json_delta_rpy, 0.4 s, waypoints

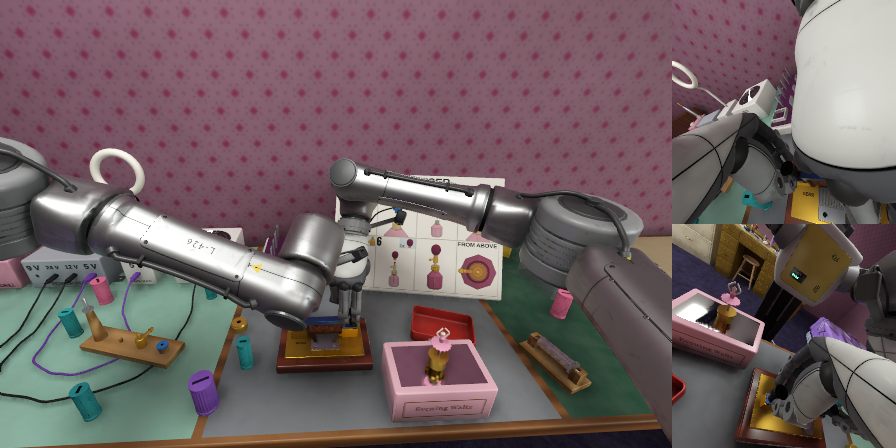R 598 -58 889, 0 0 -100, -95 30 0, 17, tips 16 33 133, 25 67 135, 7 66 134, -11 46 60. L 598 56 889, 1 0 -100, -84 -54 -1, 17, tips 16 -33 134, 25 -66 135, 6 -65 135, -11 -46 60. Base. Camera 148 -4 1301, 89 -4 -45, -5 -100 0

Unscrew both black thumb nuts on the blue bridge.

{"right": {"position": {"x": -0.4, "y": -0.7, "z": 3.3}, "rotation": {"roll": 0.0, "pitch": -0.3, "yaw": -21.7}, "grip": 0.19, "thumb": {"thumb_x": 0.0, "thumb_y": -1.1, "thumb_z": 0.0}, "index": {"index_x": 0.0, "index_y": 1.1, "index_z": 0.0}, "middle": {"middle_x": 0.0, "middle_y": 1.0, "middle_z": 0.0}, "ring": {"ring_x": 0.0, "ring_y": 0.0, "ring_z": -0.1}}, "left": {"position": {"x": 0.9, "y": -0.3, "z": 2.8}, "rotation": {"roll": -0.1, "pitch": 0.4, "yaw": -21.4}, "grip": 0.19, "thumb": {"thumb_x": 0.0, "thumb_y": 1.1, "thumb_z": 0.0}, "index": {"index_x": 0.1, "index_y": -1.1, "index_z": 0.0}, "middle": {"middle_x": 0.0, "middle_y": -1.1, "middle_z": 0.1}, "ring": {"ring_x": 0.0, "ring_y": 0.8, "ring_z": 0.7}}, "base": {"forward": 0.0, "left": -0.2, "turn_left": 0.0}}
